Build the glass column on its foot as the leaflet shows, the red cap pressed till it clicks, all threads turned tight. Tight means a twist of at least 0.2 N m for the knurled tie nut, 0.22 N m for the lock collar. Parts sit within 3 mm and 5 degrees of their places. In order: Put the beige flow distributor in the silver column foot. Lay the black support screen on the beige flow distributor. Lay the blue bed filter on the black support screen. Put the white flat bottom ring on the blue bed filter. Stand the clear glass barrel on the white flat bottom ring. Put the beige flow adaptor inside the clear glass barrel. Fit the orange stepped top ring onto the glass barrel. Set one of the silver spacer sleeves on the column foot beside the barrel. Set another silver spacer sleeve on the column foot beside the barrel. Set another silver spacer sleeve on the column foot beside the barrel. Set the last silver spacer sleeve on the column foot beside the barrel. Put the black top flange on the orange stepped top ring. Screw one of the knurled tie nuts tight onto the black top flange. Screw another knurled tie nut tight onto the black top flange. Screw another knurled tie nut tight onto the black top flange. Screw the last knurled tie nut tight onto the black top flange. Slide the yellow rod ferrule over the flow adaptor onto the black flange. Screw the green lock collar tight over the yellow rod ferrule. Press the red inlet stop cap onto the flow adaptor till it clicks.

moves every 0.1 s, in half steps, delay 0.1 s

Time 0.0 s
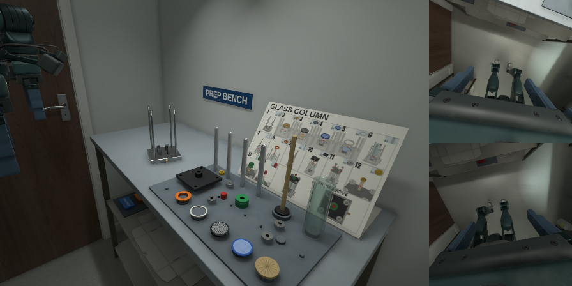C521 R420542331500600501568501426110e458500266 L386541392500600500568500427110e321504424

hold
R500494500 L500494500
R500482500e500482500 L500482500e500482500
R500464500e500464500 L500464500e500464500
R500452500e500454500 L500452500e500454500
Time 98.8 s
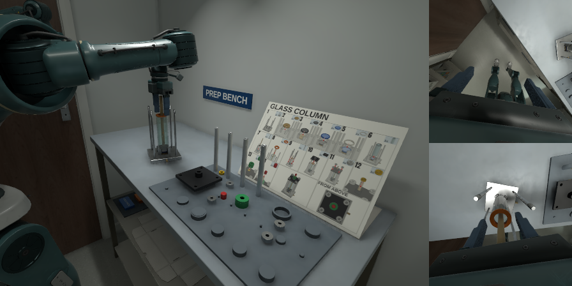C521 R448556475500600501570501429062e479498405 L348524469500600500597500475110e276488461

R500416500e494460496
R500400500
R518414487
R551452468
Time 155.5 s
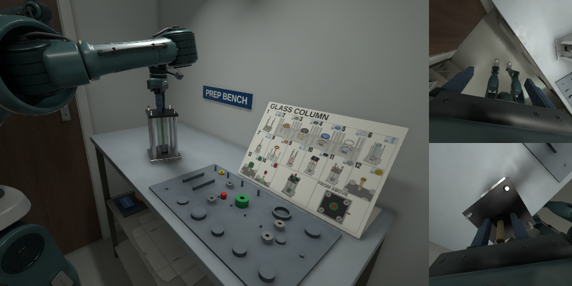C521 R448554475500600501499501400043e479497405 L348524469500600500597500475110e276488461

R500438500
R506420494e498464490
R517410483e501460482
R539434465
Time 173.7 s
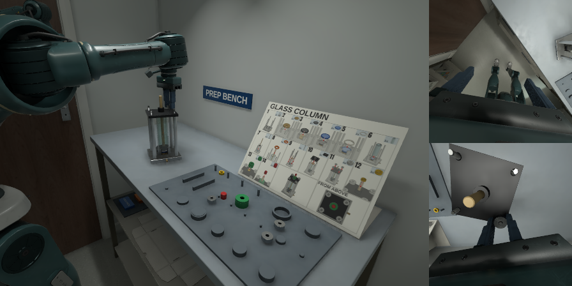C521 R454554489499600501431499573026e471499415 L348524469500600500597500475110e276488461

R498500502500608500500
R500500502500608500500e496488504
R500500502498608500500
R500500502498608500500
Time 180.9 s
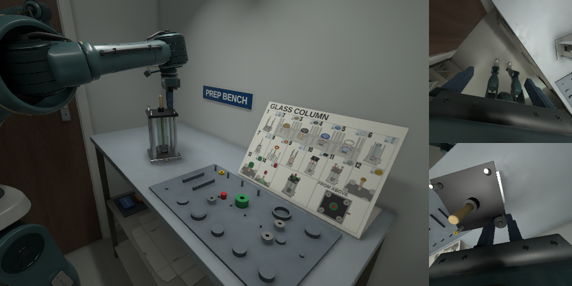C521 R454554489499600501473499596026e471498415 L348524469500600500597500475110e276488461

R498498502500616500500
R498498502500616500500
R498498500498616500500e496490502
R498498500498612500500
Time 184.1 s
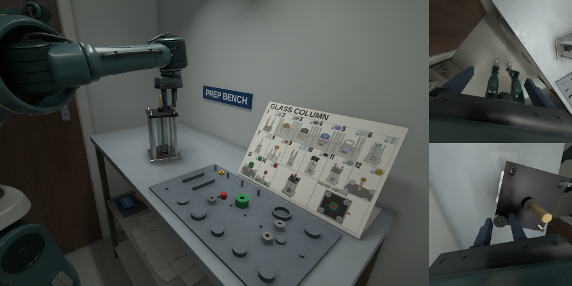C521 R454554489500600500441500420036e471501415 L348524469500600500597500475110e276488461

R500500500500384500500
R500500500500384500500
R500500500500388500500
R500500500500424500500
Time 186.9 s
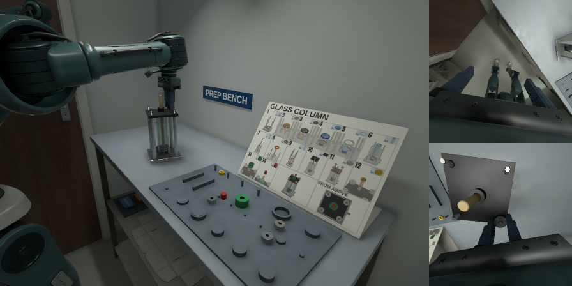C521 R454554489499600501442499582024e471499415 L348524469500600500597500475110e276488461

R498500502500608500500
R498500502500584500500
R498500502500556500500
R498500502500538500500
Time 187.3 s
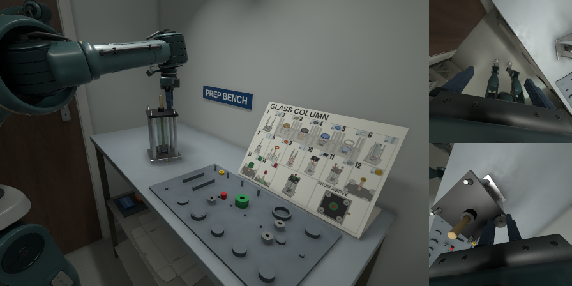C521 R454554489500600501506499600024e471498415 L348524469500600500597500475110e276488461

R498500502500532500500
R498500502500522500500
hold
hold
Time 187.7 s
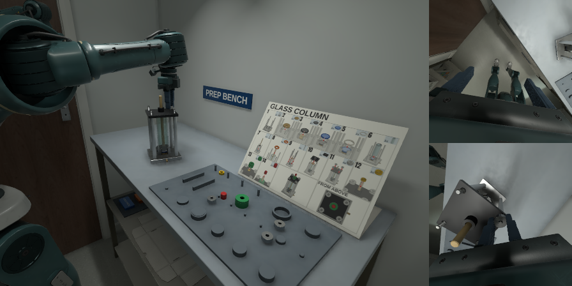C521 R454554489500600501526499597024e471498415 L348524469500600500597500475110e276488461

R498500502500508500500
R498500502500516500500
R498500502500518500500
R498500502500516500500
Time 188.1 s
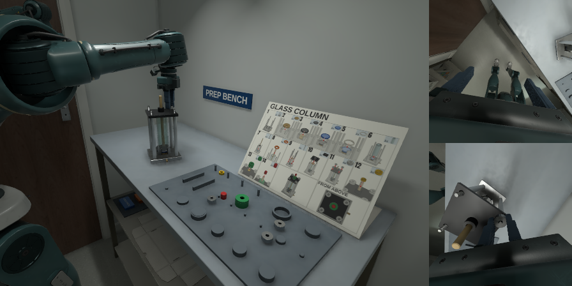C521 R454554489500600501533499594024e471498415 L348524469500600500597500475110e276488461

R498500502500510500500
hold
R498500502500502500500
hold
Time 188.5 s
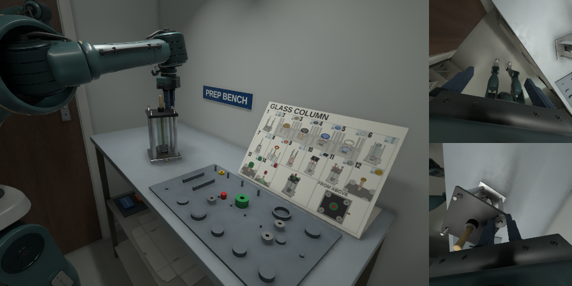C521 R454554489500600501539499592024e471498415 L348524469500600500597500475110e276488461

hold
R498500502500510500500
R498500502500518500500
R498500502500514500500
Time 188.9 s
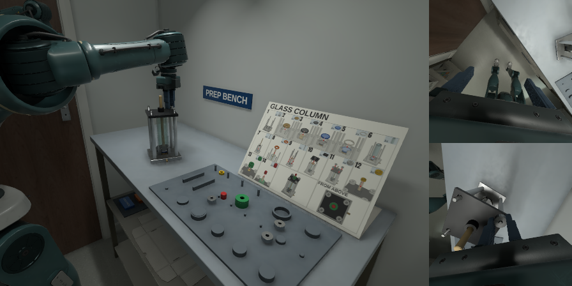C521 R454554489500600501543499590024e471498415 L348524469500600500597500475110e276488461

hold
hold
R498500502500500500516
hold
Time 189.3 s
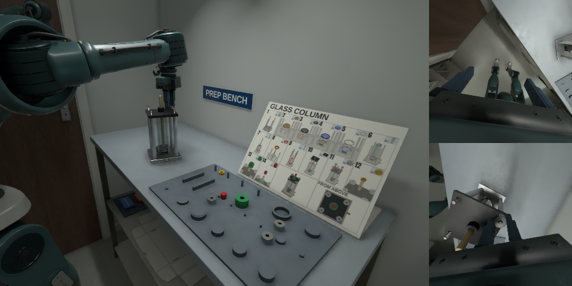C521 R454554489500600501547499588024e471498415 L348524469500600500597500475110e276488461

hold
hold
R502498498
R502488498
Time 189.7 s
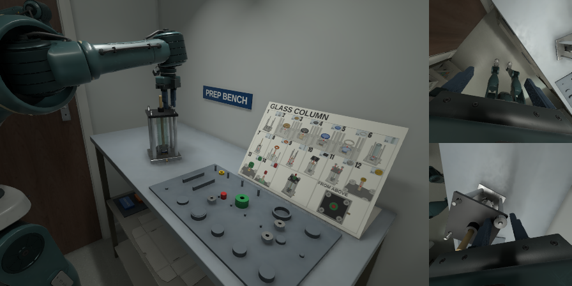C521 R454554490500600501547499588040e471498415 L348524469500600500597500475110e276488461

R502476498
R510460494500498500500
R526456485500492500503
R553486468500480500500
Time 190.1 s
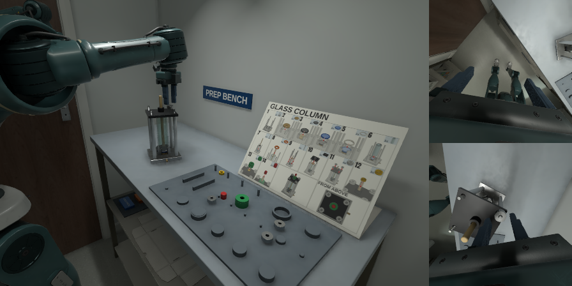C521 R455548488500600501546499589041e471496414 L348524469500600500597500475110e276488461

R577524453500468500500e544510447
R588540439500462500500e550512436
R584536431500460500500e550518426
R565536418500460500500e549522414
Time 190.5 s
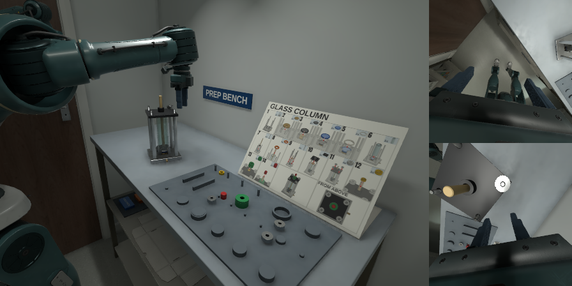C521 R471552478500600501524499597043e479496404 L348524469500600500597500475110e276488461

R545542408500462500500e545524408
R535548403500462500500e539522403
R531548399498462500500
R531548399498462500500
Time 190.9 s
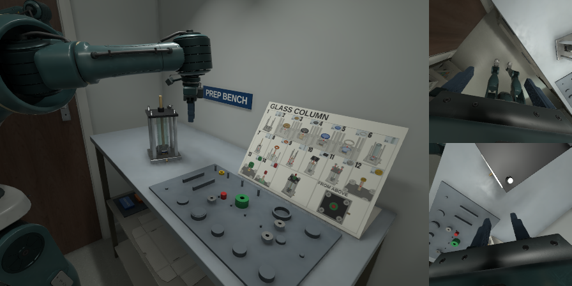C521 R481561459500600502496498600043e489501385 L348524469500600499597500475110e276488461

R529548399500462500500
R531548399500460500500
R531548401500460500500
R531548401498462500500
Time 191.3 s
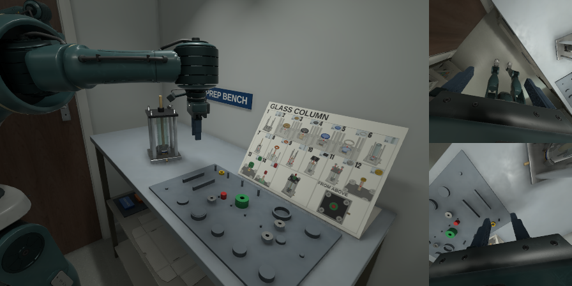C521 R488571437500600501467499595043e492507364 L348524469500600499597500475110e276488461

R529548401498462500500
R529548401500460500500
R529548399500460500500
R529546399500462500500e469516415
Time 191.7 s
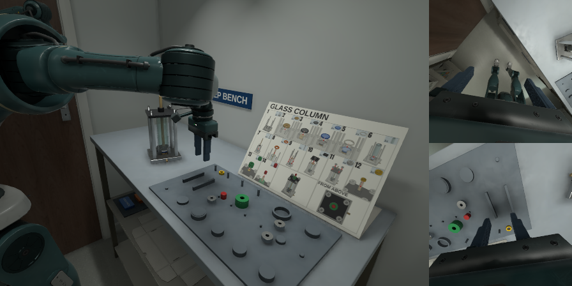C521 R494581416500600501442499581043e490510344 L348524469500600499597500475110e276488461

R529546403500462500500e467514419
R527542413500466500500e468510431
R523536423498470500500
R516526447500478500500
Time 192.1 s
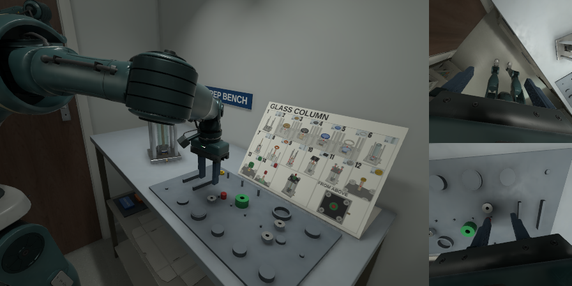C521 R501590396501600501423500564043e484513327 L348524469500600500597500475110e276488461

R509516468500486500500
R503506484
R502502496
hold
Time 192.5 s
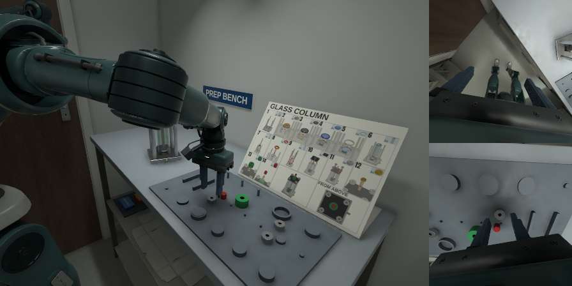C521 R502593390501600501418500557043e481513321 L348524469500600500597500475110e276488461

R500500500
R500502500
R500508500
R500518500
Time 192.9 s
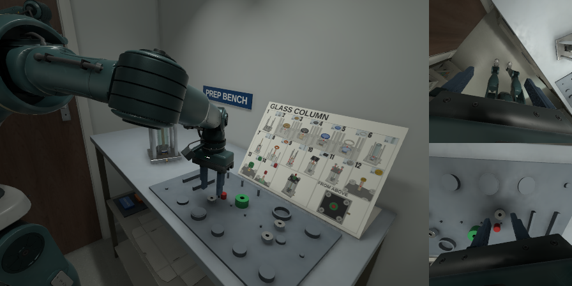C521 R503594390501600501418500557043e481513322 L348524469500600500597500475110e276488461

R500530500
R500536500
R500532500
R500524500
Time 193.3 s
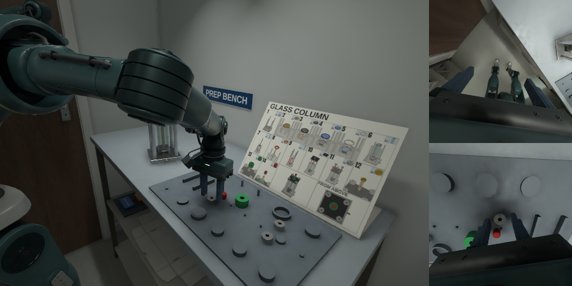C521 R503600390500600501418500557043e482512324 L348524469500600500597500475110e276488461

hold
R502504500
hold
R500500500500500500460
R500500500500500500460
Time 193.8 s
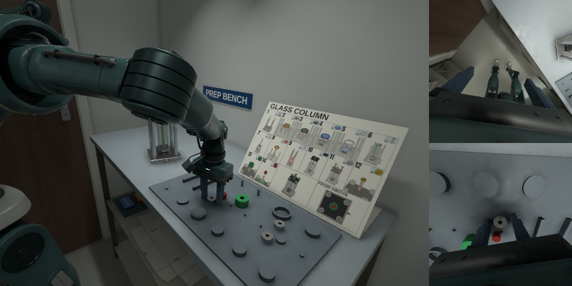C521 R503602390501600501418500557043e483512325 L348524469500600500597500475110e276488461

R500500500500500500460
hold
hold
hold
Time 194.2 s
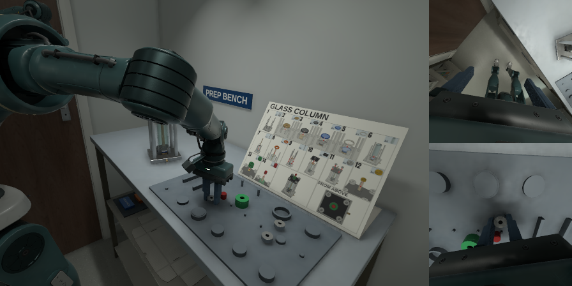C521 R503602390501600501418500557025e483512325 L348524469500600500597500475110e276488461

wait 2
R500488500
R498474500
R492454506500496500500e489506482
R485438519500492500500e492510486
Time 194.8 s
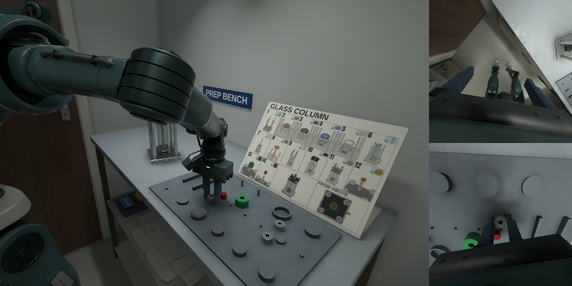C521 R503600390501600501418500557025e482512324 L348524469500600500597500475110e276488461

R465432539500480500500
R448440558500470500500
R436446570500464500500
R434448572498462500500
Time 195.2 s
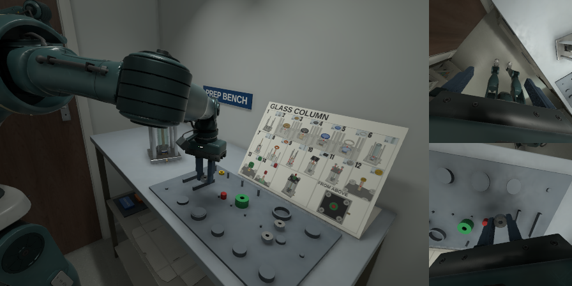C521 R496587398501600501411500545025e482513325 L348524469500600500597500475110e276488461

R434448572500462500500
R436450572500462502500
R434450572500462502500
R434448572500462500500
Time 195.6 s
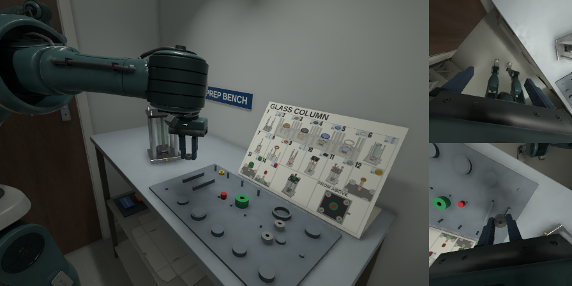C521 R482576413500600501402500519025e488511337 L348524469500600500597500475110e276488461

R436448572500462500500
R436448570500462500500
R436450570500462500500e505474594
R434448572500462500500e501470596
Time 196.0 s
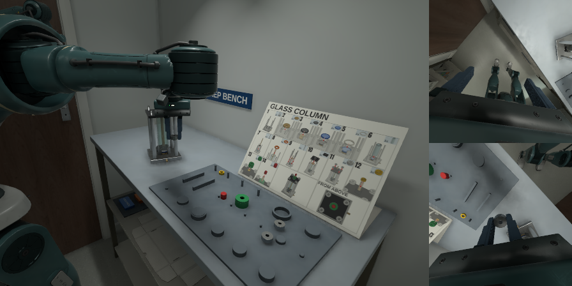C521 R468565428500600501400500491025e492508356 L348524469500600500597500475110e276488461

R434448572500462502500e493468596
R436450570500462502500e485468595
R436448570502462500500
R436448572502464500500
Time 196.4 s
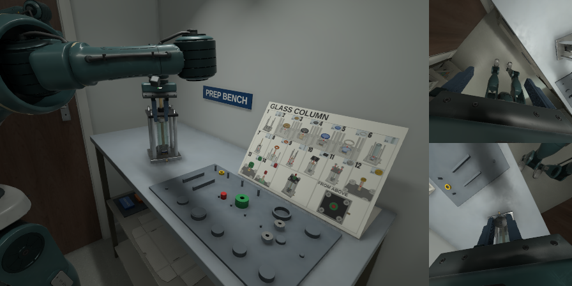C521 R454554443500600500407500464025e491501377 L348524469500600500597500475110e276488461

R438456576500464500500
R443464584500462500500
R455476592500462500500
R465484597502462502500
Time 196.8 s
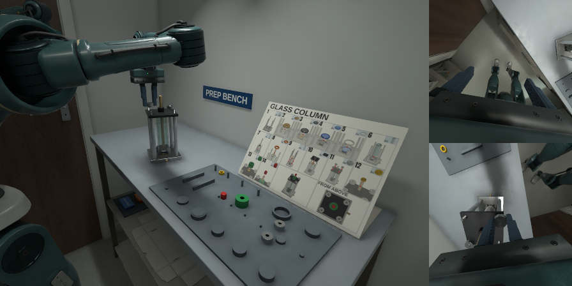C521 R440545459500600500420500440025e483496397 L348524469500600500597500475110e276488461

R475506587502468500500
R482524571502472500500e460502553
R490528548502480500500
R495520530502488500500
